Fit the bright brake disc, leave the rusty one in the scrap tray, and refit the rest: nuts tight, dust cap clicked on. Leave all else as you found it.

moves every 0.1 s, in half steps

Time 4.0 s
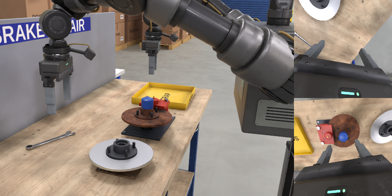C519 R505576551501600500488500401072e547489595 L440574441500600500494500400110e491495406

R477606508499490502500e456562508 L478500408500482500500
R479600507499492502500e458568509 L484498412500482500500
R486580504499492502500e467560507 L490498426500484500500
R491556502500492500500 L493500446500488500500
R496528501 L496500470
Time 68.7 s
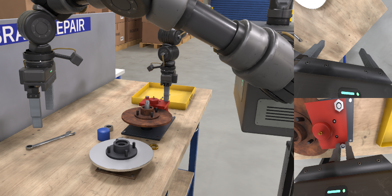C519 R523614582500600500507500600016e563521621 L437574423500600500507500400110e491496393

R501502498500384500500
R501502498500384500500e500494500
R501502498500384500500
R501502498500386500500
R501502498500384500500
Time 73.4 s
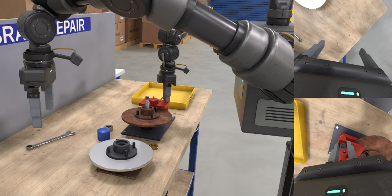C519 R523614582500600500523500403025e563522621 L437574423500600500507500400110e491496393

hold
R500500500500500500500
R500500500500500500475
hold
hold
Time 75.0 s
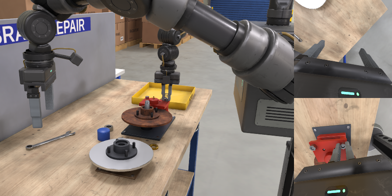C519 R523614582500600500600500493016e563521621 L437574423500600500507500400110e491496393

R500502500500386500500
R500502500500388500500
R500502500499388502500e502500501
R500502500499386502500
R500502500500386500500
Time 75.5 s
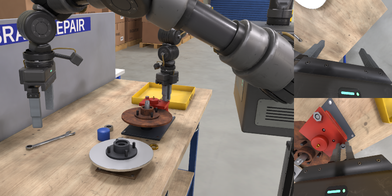C519 R523614582500600500567500574016e563521621 L437574423500600500507500400110e491496393

R500502500500386500500e500498500
R500502500500386500500
R500502500500386500500e499492498
R500502500500388500500
R500502500500386500500
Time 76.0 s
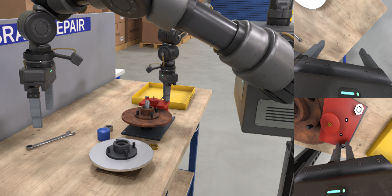C519 R523614582500600500464500593016e563520620 L437574423500600500507500400110e491496393

R500502500498386499500
R500502500498386499500e502496501
R500502500500386500500
R501502498500386500500
R501502498500386500500
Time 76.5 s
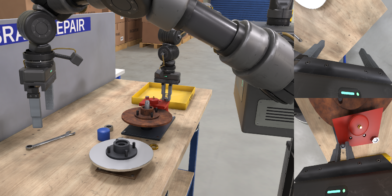C519 R523613582500600500402500518016e563520620 L437574423500600500507500400110e492496393

R501502498500386500500e500496500
R500502500500386500500
R500502500500394500510
R500502500500432500509
hold
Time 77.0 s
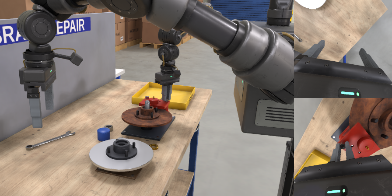C519 R523613582500600500424500435022e563519620 L437574423500600500507500400110e492496393

hold
R501500498500500500500
hold
hold
hold
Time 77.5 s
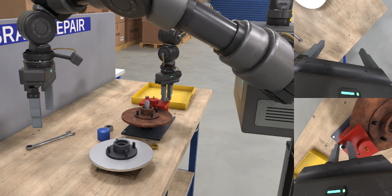C519 R523614582500600500425500433025e563520620 L437574423500600500508500400110e492496393

R502500501500546500500e502494501
R502500501500592500500
R500500500500614500500
R500500500500616500500
R500500500500616500500e500500500
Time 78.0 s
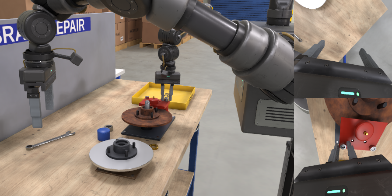C519 R523614582500600500400500509025e563520620 L437574423500600500507500400110e492496393

R500500500500616500500
R500498500500616500500
R500500500500616500500e501504502
R500500500500616500500
R500500500500616500500e500498500
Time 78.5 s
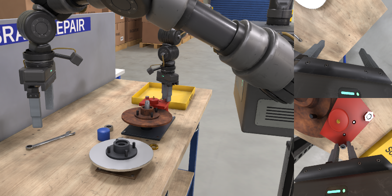C519 R523614582500600500457500590025e563521621 L437574423500600500508500400110e491496393

R500500500500616500500
R500500500500616500500
R500500500500618500500e500504500
R500500500500616500500
R500500500500614500500
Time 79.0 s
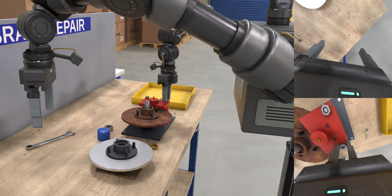C519 R523614582500600500555500584025e563521621 L437574423500600500507500400110e491496393

R502500501500614500500e499502498
R500498500500616500500
R501498498500616500500
R501500498501616498500e496500499
R500500500501610498500
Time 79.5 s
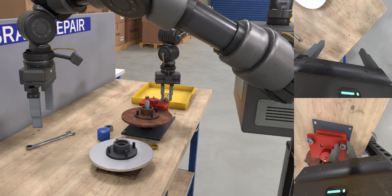C519 R523614582500600500600500497025e563522621 L437574423500600500508500400110e491496393

R500498500500586500500
R500498500500552500500
R500498500500524500500
R500498500500508500500
hold
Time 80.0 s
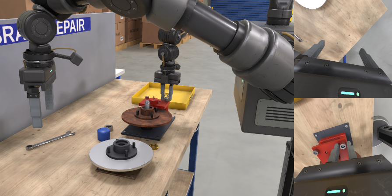C519 R523613582500600500593500464025e563522621 L437574423500600500507500400110e491496393

R500500500500500500475
hold
hold
hold
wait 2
R502500501500456500500e499494498
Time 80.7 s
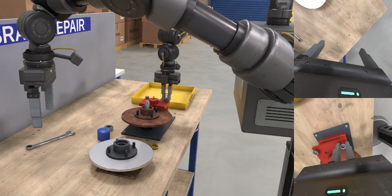C519 R523613582500600500593500464016e563522621 L437574423500600500507500400110e491496393

R502500501500414500500
R502500501500394500500
R500500500500392500500e497498497
R500500500500392500500
R500500500500390500500
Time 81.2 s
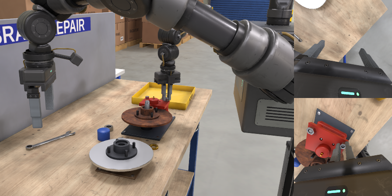C519 R523613582500600500588500547016e563521621 L437574423500600500508500400110e491496393

R500500500500390500500e500496500
R500502500500390500500
R500502500500392500500
R500502500500394500500e500496500
R500502500500392500500
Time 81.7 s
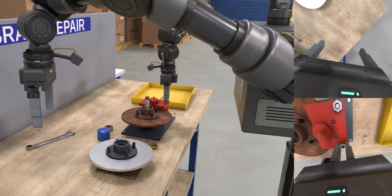C519 R523613582500600500511500599016e563521621 L437574423500600500507500400110e491496393

R500502500500392500500
R500502500500390500500e500500500
R500502500500390500500
R500502500500392500500e499492498
R500502500498392499500
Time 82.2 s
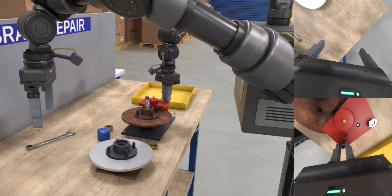C519 R523613582500600500425500566016e563520620 L437574423500600500507500400110e491496393

R500502500500392500500
R500502500500392500500
R500502500498392499500e502496501
R500502500500392500500
R500502500500392500500
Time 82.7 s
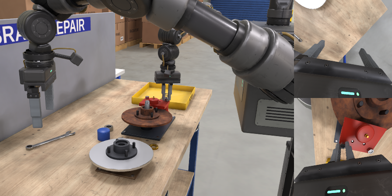C519 R523613582500600500403500476016e563519620 L437574423500600500507500400110e491496393

R500502500500400500510
R500502500500434500509
hold
hold
R502500499
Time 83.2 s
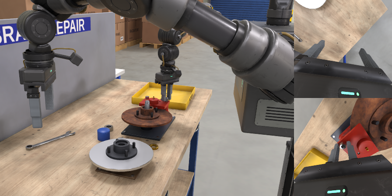C519 R523614582500600500426500433025e563519620 L437574423500600500508500400110e492496393

hold
hold
hold
R500500500500546500500e499494498
R500500500500592500500
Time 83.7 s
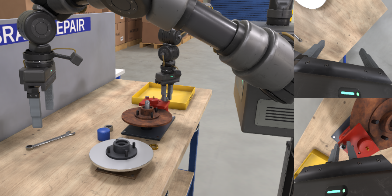C519 R523614582500600500418500442025e563519620 L437574423500600500507500400110e492496393

R500498500500614500500
R500500500500618500500
R500500500500618500500e498502499
R500500500500616500500
R500498500500618500500
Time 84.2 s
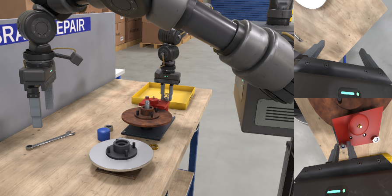C519 R523614582500600500408500539025e563520620 L437574423500600500507500400110e491496393

R500500500500618500500e500502500
R500500500500618500500
R500500500500616500500
R500500500500618500500e502500501
R500500500500616500500
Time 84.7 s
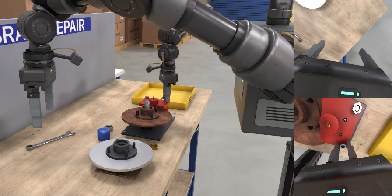C519 R523614582500600500488500599025e563521621 L437574423500600500508500400110e491496393

R500500500500618500500
R500498500500618500500e500500500
R502500501500618500500
R500500500500616500500
R501500498501616498500
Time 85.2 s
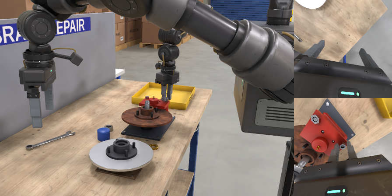C519 R523614582500600500580500560025e564521621 L437574423500600500508500400110e491496393

R500500500501616498500e495498496
R500500500500618500500
R500498500500612500500
R501498498500586500500
R500498500500552500500
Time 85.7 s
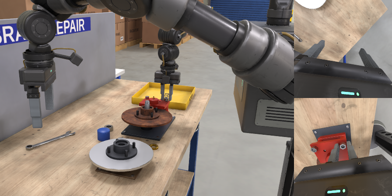C519 R523613582500600500595500470025e564522621 L437574423500600500508500400110e491496393

R500498500500524500500
hold
hold
R500500500500500500475
hold
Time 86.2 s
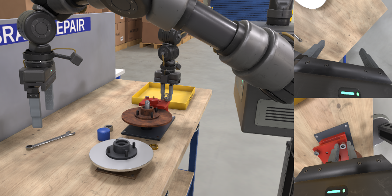C519 R523613582500600500591500460022e564522621 L437574423500600500507500400110e491496393

hold
hold
hold
hold
R500500500500456500500e499490498
R500500500500414500500
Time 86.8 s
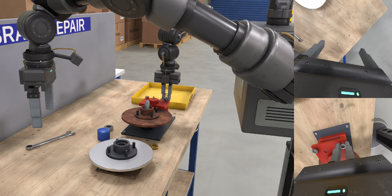C519 R523613582500600500598500478016e564522621 L437574423500600500507500400110e491496393

R500500500500394500500
R500500500500394500500
R500500500500394500500e500494500
R500500500500392500500
R500500500500392500500
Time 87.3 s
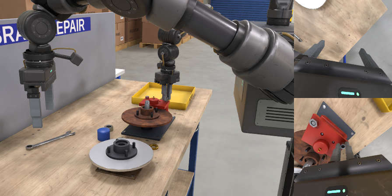C519 R523613582501600500575500567016e563521621 L437574423500600500507500400110e492496393

R500502500500394500500
R500502500500394500500e498498499
R500502500499392502500
R500502500500392500500e500494500
R500502500500394500500
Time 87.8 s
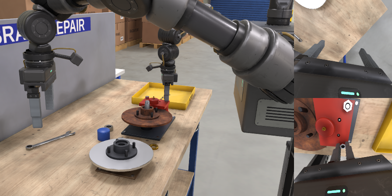C519 R523613582500600500489500599016e563520621 L437574423500600500507500400110e491496393

R500502500500394500500
R500502500500392500500e500496500
R500502500500392500500
R500502500500394500500
R500502500500392500500e500500500
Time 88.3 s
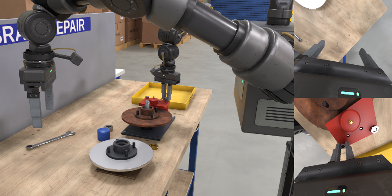C519 R523613582500600500413500549016e563520620 L437574423500600500507500400110e491496393

R500502500500392500500
R500502500500394500500e499494498
R500502500498394499500
R500502500500392500500
R500502500500400500500
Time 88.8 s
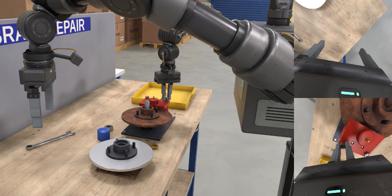C519 R523613582500600500409500458016e563519620 L437574423500600500508500400110e491496393

R502502501500436500500
R502502501500474500500
hold
hold
R500496500
R500492500
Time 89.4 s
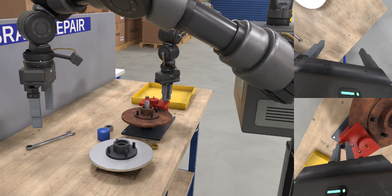C519 R523613582500600500420500440016e563519620 L437574423500600500508500400110e492496393

R500492500
hold
hold
hold
R502482501500502500500e505484497
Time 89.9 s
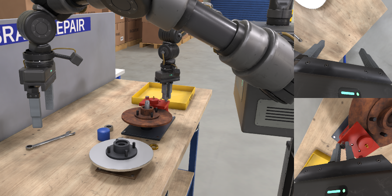C519 R523612582500600500419500441016e563519620 L437574423500600500507500400110e492496393

R502468507500506500500
R510480530500518500500
R519506557500528500500
R525532572500534500500
R525546574500534500500
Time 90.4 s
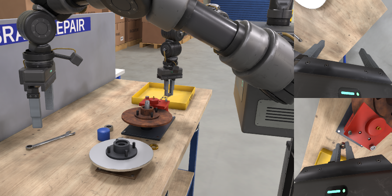C519 R527612593500600500409500458016e573520624 L437574423500600500508500400110e492496393

R522554569500534500500
R520560562500534500500
R517566551502536501500
R514570539502534501500
R507572525502522501500e503546505
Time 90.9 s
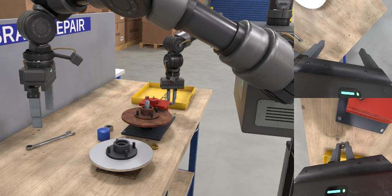C519 R531629607500600500401500487016e580530628 L437574423500600500508500400110e492496393

R503568511e497548503
R500550500
R499532498
hold
R501504498500500500510e504512501 Le499500502
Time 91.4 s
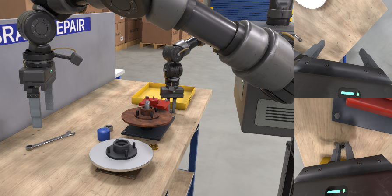C519 R531638607500600501401500489016e579538628 L437574423500600500508500400110e491496393

R500502500500500500509
hold
hold
hold
R501498498
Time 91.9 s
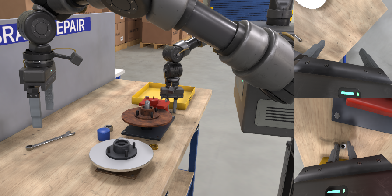C519 R531639607500600501401500489025e579539628 L437574423500600500507500400110e492496393

hold
hold
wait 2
R500478500
R498454499500500500508
R491430493500498500500
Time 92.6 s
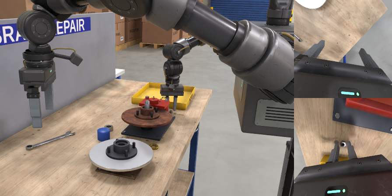C519 R531634607500600501401500489025e581538628 L437574423500600500508500400110e492496393

R482418489
R461418476500496500500
R443428465498494499500e445450482
R429436457498494499500e427442473
R423444455501494498500e417438464
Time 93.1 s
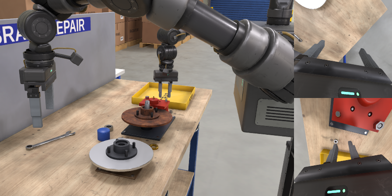C519 R520615601500600500401500485033e572527625 L437574423500600500508500400110e491496393

R420454452501494498500e413444456
R420464452500494500500e419456456
R432492460
R448522471500496500500
R471538485
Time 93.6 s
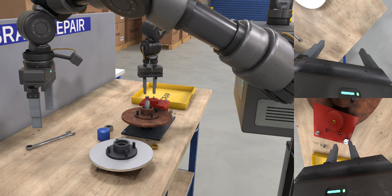C519 R502610590501600500402501481033e553519615 L437574422500600500508500400110e491496393

R489534495
R500520500499500502500
hold
hold
hold
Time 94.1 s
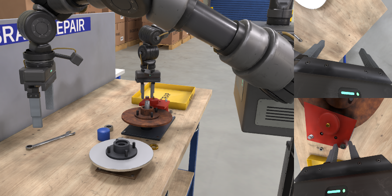C519 R501615589500600500402500480033e551522614 L437574423500600500507500400110e491496393

hold
R500500500500544500500
R502498501500588500500
R502500501500610500500
R502500501500610500500e501510502
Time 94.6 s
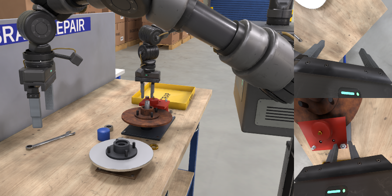C519 R501615589500600500404500528033e551524615 L437574423500600500508500400110e491496393

R500500500500612500500
R500500500500612500500e500502500
R501500498500612500500e499490498
R501498498500612500500
R500498500500612500500
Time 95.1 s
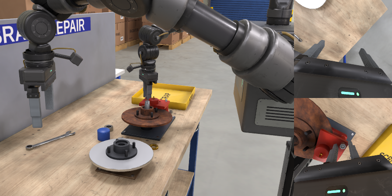C519 R501614589500600500472500596033e551524615 L437574423500600500507500400110e491496393

R500500500500606500500
R500500500500580500500e500502500
R500500500500546500500
R500498500500520500500
R501500498
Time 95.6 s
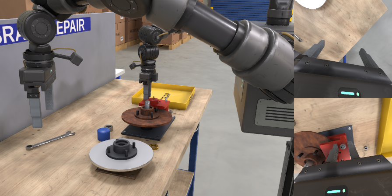C519 R501614589500600500531500595033e552525616 L437574423500600500507500400110e491496393

hold
R500500500500500500467
hold
hold
hold
